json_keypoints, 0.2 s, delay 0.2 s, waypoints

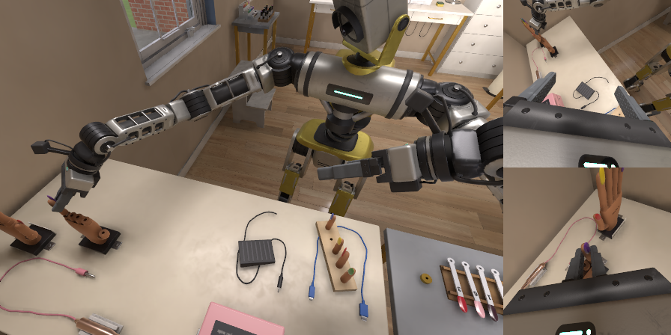R 676 -541 981, 69 -32 -65, -49 -87 -9, 14. L 403 48 1161, -2 -78 -63, -82 37 -44, 110. Base. Camera 725 33 1471, -59 -31 -74, -47 88 1
{"right": {"points": [593.5, -503.0, 1058.9, 684.5, -526.4, 982.2, 667.8, -556.1, 979.1]}, "left": {"points": [404.7, 141.8, 1236.2, 349.1, 72.1, 1132.9, 455.9, 24.3, 1189.5]}, "base": [0.0, 0.0, 0.000]}

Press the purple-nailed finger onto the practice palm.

{"right": {"points": [593.5, -503.2, 1051.9, 680.9, -532.7, 974.6, 671.2, -550.0, 972.8]}, "left": {"points": [404.7, 141.9, 1236.1, 349.1, 72.2, 1132.8, 456.0, 24.4, 1189.4]}, "base": [-0.1, 0.1, 0.000]}
